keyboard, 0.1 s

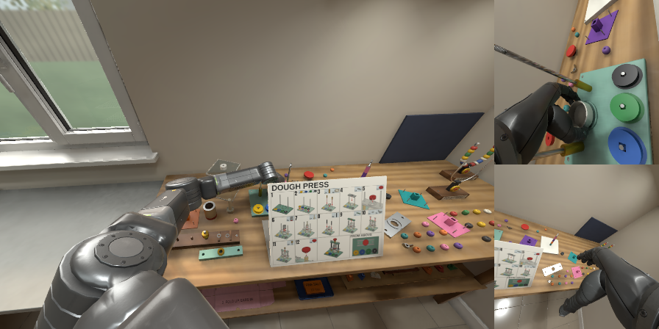R 516 146 251, 0 100 0, 42 0 91, 96, tips 15 -12 123, 21 106 124, 4 106 125, -13 107 122, -28 104 102. L 128 598 586, -15 97 16, -71 0 -70, 52, tips 15 -13 124, 24 -79 125, 7 -80 125, -10 -43 56, -22 -42 51. Base. Head 40 36. Camera 643, 0 59 80, 100 1 0

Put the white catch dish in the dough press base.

L> k1 l1 x15
